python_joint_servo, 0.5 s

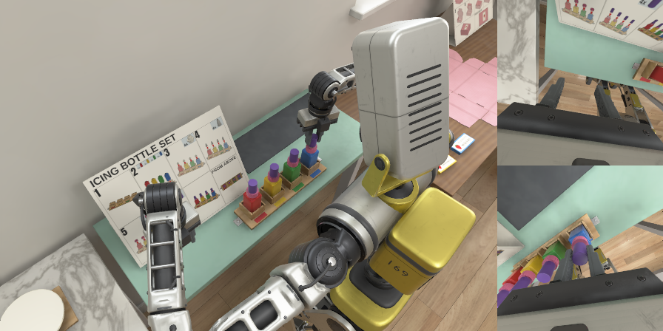R joints 92 48 -81 127 -82 98 -76, 333 -154 153, -1 0 -100, -41 -91 1, 25. L joints 113 87 -94 122 101 -105 34, 320 370 193, 1 0 -100, -5 -100 0, 57. Torso joints 413. Base. Camera -37 497 947, 43 -43 -79, -70 -71 0
right.servo_j([1.613, 0.837, -1.407, 2.216, -1.424, 1.714, -1.333])
right.gripper.move(0.025)
left.servo_j([1.978, 1.512, -1.641, 2.123, 1.764, -1.839, 0.588])
left.gripper.move(0.057)
torso.move(0.413)
base.move(0.000, 0.000, 0.000)

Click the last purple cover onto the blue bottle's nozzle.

right.servo_j([1.614, 0.846, -1.459, 2.224, -1.459, 1.669, -1.338])
right.gripper.move(0.001)
left.servo_j([1.982, 1.505, -1.638, 2.115, 1.769, -1.845, 0.589])
torso.move(0.410)
